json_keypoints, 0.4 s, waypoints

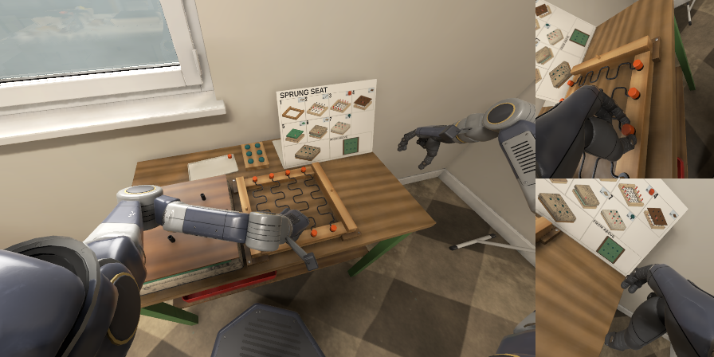R 654 -354 171, 0 0 -100, 90 43 0, 72, tips 15 3 125, 23 90 126, 6 91 126, -10 40 66, -21 39 60. L 364 -17 41, 0 0 -100, -85 52 0, 7, tips 15 -32 124, 16 -62 125, 6 -46 63, -10 -43 56, -22 -42 51. Base. Head 11 50. Camera 109 14 610, 63 13 -77, 19 -98 0
{"right": {"points": [654.4, -354.0, 291.3, 612.6, -374.1, 171.5, 695.7, -334.3, 171.2], "thumb": [15.0, 3.1, 124.6], "index": [23.5, 89.8, 125.7], "middle": [6.0, 90.7, 125.7], "ring": [-10.2, 40.2, 65.9], "little": [-21.3, 39.1, 59.5]}, "left": {"points": [363.4, -17.3, 161.3, 352.2, -9.7, 41.3, 375.3, -23.9, 41.3], "thumb": [15.1, -31.7, 124.0], "index": [15.6, -62.1, 125.4], "middle": [6.4, -45.6, 62.8], "ring": [-10.4, -42.8, 55.8], "little": [-21.6, -42.0, 50.9]}, "base": [0.0, 0.0, 0.000], "head": [0.196, 0.870]}

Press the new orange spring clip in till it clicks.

{"right": {"points": [654.7, -354.2, 291.2, 612.5, -374.4, 171.4, 696.1, -334.3, 171.1], "thumb": [15.1, 2.8, 124.6], "index": [23.4, 89.4, 125.7], "middle": [6.0, 90.9, 125.8], "ring": [-10.3, 40.4, 65.3], "little": [-20.9, 39.1, 59.5]}, "left": {"points": [363.8, -16.8, 168.6, 349.6, -7.4, 48.6, 378.7, -25.3, 48.6], "thumb": [15.0, -26.6, 123.9], "index": [15.6, -66.1, 125.4], "middle": [6.4, -46.5, 65.8], "ring": [-10.4, -41.8, 57.8], "little": [-21.6, -41.0, 51.9]}}
